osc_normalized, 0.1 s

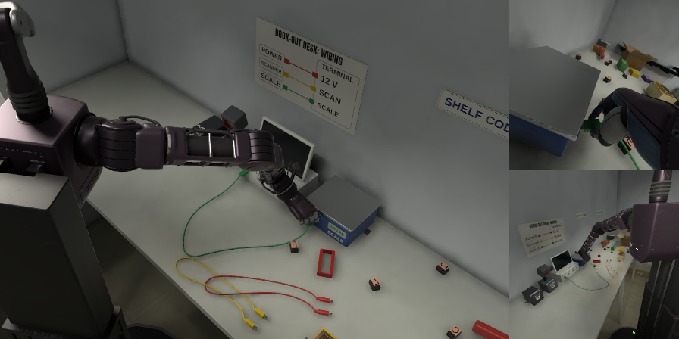R 347 -578 50, 19 -26 -94, -66 -75 8, 0, tips 2 32 101, 15 51 105, 6 38 52, -8 36 47, -18 35 43. Base. Camera -633 -558 1139, 73 12 -68, 17 -99 1

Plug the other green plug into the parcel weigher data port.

[-0.021, 0.015, 0.001, 0.001, -0.004, 0.018, 1.00, 0.001, -0.016, 0.010, -0.003, 0.012, 0.007, 0.000, 0.000, 0.000, 0.000, 0.000, 0.000, 0.000, 0.000, 0.000, 0.001, 0.000, 0.001]
